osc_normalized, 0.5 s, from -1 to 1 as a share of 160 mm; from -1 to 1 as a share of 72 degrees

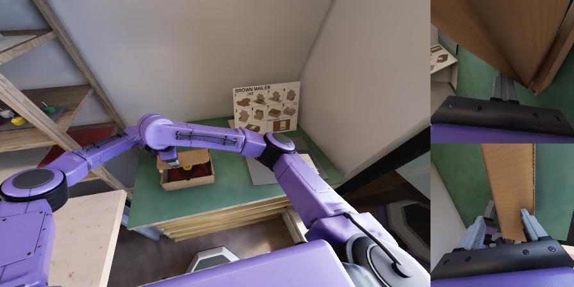R 491 74 223, 38 -1 -93, -93 0 -38, 68. L 605 98 65, -11 -71 -70, -8 71 -70, 0. Base. Head -11 49. Camera 128 -16 664, 65 -13 -75, -20 -98 0

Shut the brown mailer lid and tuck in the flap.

[0.036, -0.004, -0.322, -0.001, 0.031, 0.002, -0.39, 0.000, 0.000, 0.000, 0.000, 0.000, 0.000, 0.99, 0.000, 0.000, 0.000, 0.000, 0.000]
